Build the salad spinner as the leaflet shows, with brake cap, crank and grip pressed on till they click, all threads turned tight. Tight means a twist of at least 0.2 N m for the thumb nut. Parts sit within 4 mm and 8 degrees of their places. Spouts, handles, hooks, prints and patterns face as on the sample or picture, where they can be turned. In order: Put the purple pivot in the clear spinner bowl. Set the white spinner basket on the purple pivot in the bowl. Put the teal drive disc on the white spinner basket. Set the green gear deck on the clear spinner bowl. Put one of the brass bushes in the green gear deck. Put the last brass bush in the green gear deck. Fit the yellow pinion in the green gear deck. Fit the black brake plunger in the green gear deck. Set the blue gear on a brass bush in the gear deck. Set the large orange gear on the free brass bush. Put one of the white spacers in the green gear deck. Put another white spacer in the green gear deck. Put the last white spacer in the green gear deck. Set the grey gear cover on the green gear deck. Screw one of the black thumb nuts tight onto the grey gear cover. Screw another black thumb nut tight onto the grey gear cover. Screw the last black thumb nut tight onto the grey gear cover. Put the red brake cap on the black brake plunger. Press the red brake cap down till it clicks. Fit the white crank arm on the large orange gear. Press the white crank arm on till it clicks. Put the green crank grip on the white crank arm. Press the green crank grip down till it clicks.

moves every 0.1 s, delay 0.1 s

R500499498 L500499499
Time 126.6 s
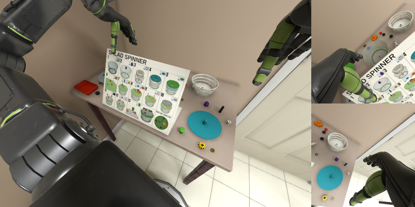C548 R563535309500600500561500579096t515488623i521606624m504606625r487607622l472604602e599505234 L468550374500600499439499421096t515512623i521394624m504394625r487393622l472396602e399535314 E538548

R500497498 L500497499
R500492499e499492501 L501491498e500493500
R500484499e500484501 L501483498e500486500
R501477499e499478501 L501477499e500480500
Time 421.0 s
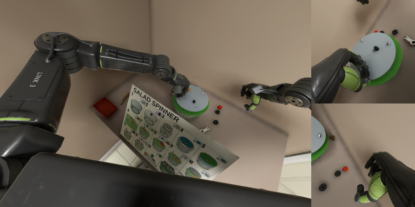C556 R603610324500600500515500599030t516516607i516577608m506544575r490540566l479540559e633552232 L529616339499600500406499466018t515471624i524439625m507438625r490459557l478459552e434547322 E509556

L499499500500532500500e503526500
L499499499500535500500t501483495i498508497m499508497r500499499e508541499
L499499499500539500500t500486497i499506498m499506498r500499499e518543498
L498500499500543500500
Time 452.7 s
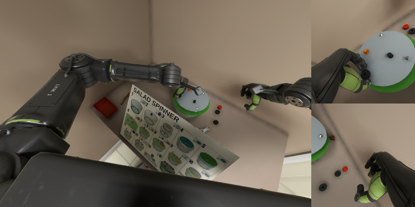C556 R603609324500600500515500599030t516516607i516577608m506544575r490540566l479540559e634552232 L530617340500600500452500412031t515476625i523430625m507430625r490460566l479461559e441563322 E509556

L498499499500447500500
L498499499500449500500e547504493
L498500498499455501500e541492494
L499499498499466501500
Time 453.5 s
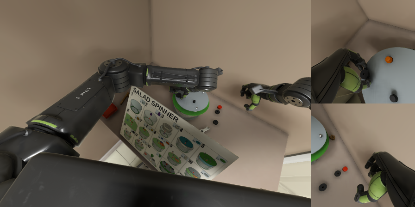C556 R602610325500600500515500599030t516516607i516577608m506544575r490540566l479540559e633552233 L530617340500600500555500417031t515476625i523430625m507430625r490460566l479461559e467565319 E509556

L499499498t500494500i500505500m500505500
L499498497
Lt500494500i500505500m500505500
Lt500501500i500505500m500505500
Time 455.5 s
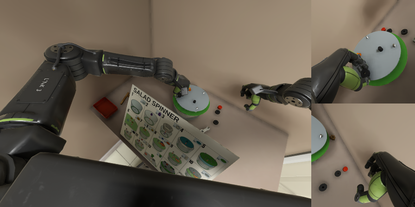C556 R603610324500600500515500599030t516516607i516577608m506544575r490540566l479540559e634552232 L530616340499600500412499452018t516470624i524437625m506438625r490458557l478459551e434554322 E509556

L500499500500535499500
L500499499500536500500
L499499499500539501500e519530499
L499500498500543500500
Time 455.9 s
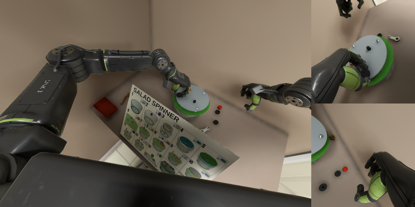C556 R603609324500600500515500599030t516516607i516577608m506544575r490540566l479540559e634552232 L530616340500600500400500503018t516470624i524437625m506438625r490457556l478458551e435557322 E509556

L498500498500547500500
L498500498500550500500
L499500498500547500500
L499500498500540500500
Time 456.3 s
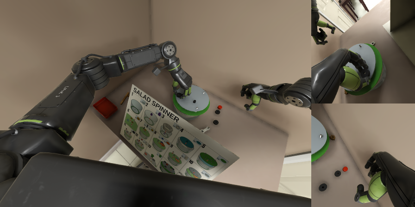C556 R603609324500600500515500599030t516516607i516577608m506544575r490540566l479540559e634552232 L530616340500600500424500565018t516470624i524437625m506438625r490457556l478458551e450565321 E509556

L499500498500526500500t500480493i498511496
hold
L498499498501502501500
hold
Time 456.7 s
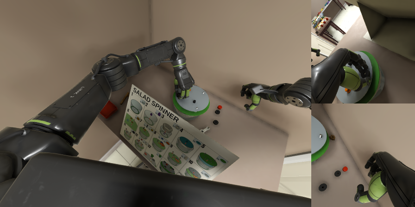C556 R602609324500600500515500599030t516516607i516577608m506544575r490540566l479540559e633552232 L530616340501600499455501589018t516471624i524437625m506439625r490457556l478458551e463564319 E509556

hold
Lt500486496i499507498m500505498
Lt500496499i500502499m500501499
Lt500501500i500499500m500499500
Lt500503500i500497500m500497500
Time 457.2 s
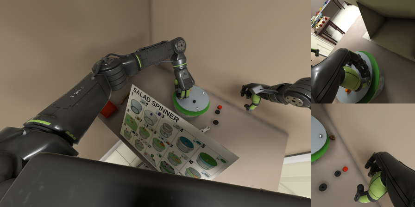C556 R603609324500600500515500599030t516516607i516577608m506544575r490540566l479540559e633552232 L530616340500600500455500589019t515472624i524436625m506438625r490457556l478458551e463564320 E509556

Lt500505500i500495500m500494500r500500501
Lt500505500i500494500m500493500r500502503l500500503
Lt500502500i500497500r500502506l500501503
Lm501498501r500501504l501502506
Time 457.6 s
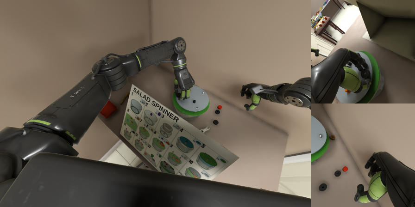C556 R602609324500600500515500599030t516516607i516577608m506544575r490540566l479540559e633552232 L530616340500600500455500589031t515477624i524431625m506431625r490459558l478459553e463564320 E509556

L499499499500497500500l500501503
L499499499501484500500r500500502l500500503e481501503
L499499500501469500500l500500502
L498500500500457499500r500500502
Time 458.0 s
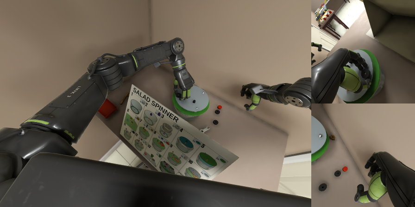C556 R602610324500600500515500599030t516516607i516577608m506544575r490540566l479540559e633552232 L530616340499600501441499581031t515476624i524430625m507430625r490459562l478460557e459564320 E509556

L498500500500451499500r500500502e452501502
L498499500500452499500r500500502l501500501
L499499500500455499500r500500502
L500499499500458499500l501501501
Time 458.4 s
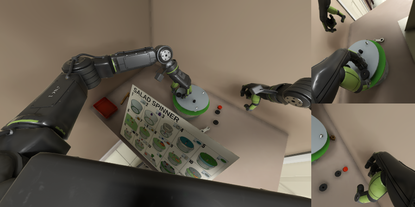C556 R603609324500600500515500599030t516516607i516577608m506544575r490540566l479540559e634552232 L530617340499600500403499525031t515476624i524431625m507430626r490459565l478460559e440564321 E509556

L500499498500461499500
L499499499500463500500
L499499499500462500500
L499499500500461500500
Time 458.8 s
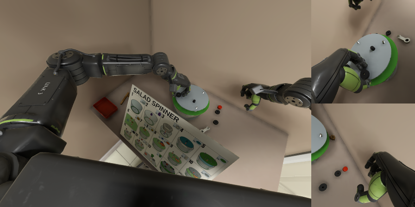C556 R603610324500600500515500599030t516516607i516577608m506544575r490540566l479540559e634552232 L530617340499600500405499468031t515476624i524431625m507430626r490460566l479461560e432559321 E509556

L500498500500459499500
L500498500500454499500
L499499500500450499500
L499499499500448500500
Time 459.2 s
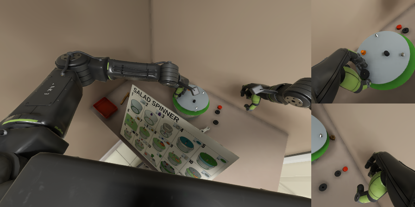C556 R603610324500600500515500599030t516516607i516577608m506544575r490540566l479540559e634552232 L530617340500600500443499418031t515476624i524431625m507430626r490460566l479461560e437561322 E509556

L499499499500447500500e545507499
L499499499500447500500
L498499499500449500500e547506493
L498500498499456501500e543496493
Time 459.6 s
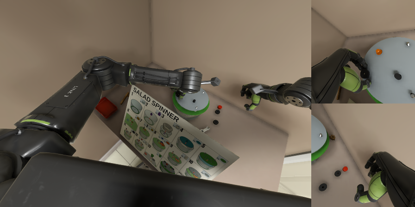C556 R603609324500600500515500599030t516516607i516577608m506544575r490540566l479540559e633552232 L530616340501600500516500401031t515476624i524431625m507430626r490460566l479461560e454565321 E509556

L498499498499465501500e534492494
L499499499500481500500
hold
L498499499
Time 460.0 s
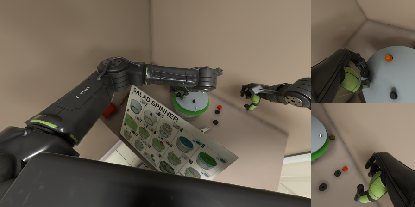C556 R602610324500600500515500599030t516516607i516577608m506544575r490540566l479540559e633552233 L530617340500600500554500416031t515476624i524431625m507430626r490460566l479461560e466564319 E509556

hold
Lt500495500i499504500m500506500
L498498500
L498498501t500495500i500504500m500506500
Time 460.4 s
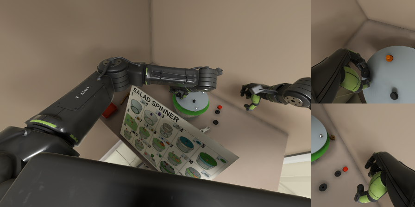C556 R602610325500600500515500599030t516516607i516577608m506544575r490540566l479540559e633552233 L530617340500600500554500416026t515474624i524433625m507433626r490460566l479461560e467564319 E509556

L498498501t500495500i500505500m500506500
Lt499500500m500501499
Lt500498499i500501500m500502499
Lt501490497i499503499m499505498r500500499l500500499
Lt502482495i499506498m499509497r500500497l500500497
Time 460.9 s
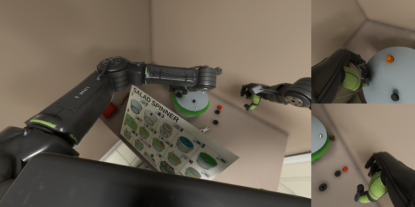C556 R602610325500600500515500599030t516516607i516577608m506544575r490540566l479540559e633552233 L529616341500600500554500416021t515473625i524436626m507437625r490460566l479461560e466564319 E509556

L499499499501504500500t502478493i499509497m499510496l501500497
L499498499501517500500r500500497
L499498500500532500500i499510497m500510496r500500497l501499497e477490507
L499498500500543500500t501481494m500509496
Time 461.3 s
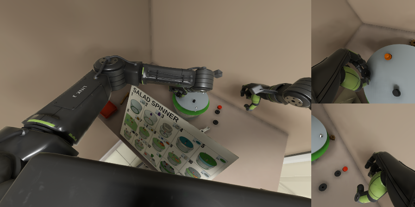C556 R602610325500600500515500599030t516516607i516577608m506544575r490540566l479540559e633552233 L529616341500600500539500408018t516470624i524436625m506438625r490460562l479461557e464563320 E509556

L499498499500550500500t500487497i499507498m500507498r500500497l500500498
L499498498500552500500t500485495i498508497m500507497r500499497l500500498e458490504
L499499499500552500500t500483494i498509497m500508496l500500498
L499499499500552500500t501480494i498510497m500509496r500499498l500499498e461492499
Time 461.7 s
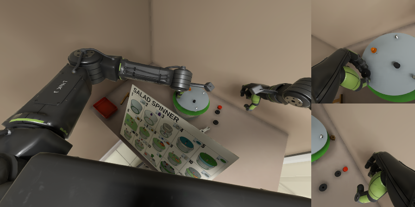C556 R602610324500600500515500599030t516516607i516577608m506544575r490540566l479540559e633552232 L530617341499600500468500405018t516470624i524436625m506438625r490459559l479460553e447559322 E509556

L499499499500550500500r500499498
L499499498500544500500l500499499e483485499
L499499499500538499500r500499499l500499499
L499499499500535499500
